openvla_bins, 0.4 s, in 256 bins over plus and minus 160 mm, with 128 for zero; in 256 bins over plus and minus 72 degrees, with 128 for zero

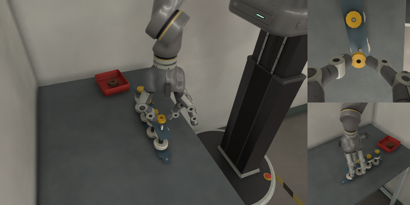R 23 39 702, -3 77 63, 99 -6 12, 22, tips 0 -24 175, 30 103 173, 0 22 177, -30 94 176. Base. Camera 629, 2 -77 -63

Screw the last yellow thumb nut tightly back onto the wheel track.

130 136 135 128 125 126 12 128 128 128 128 125 129 128 128 128 128 128 128 128 128 128
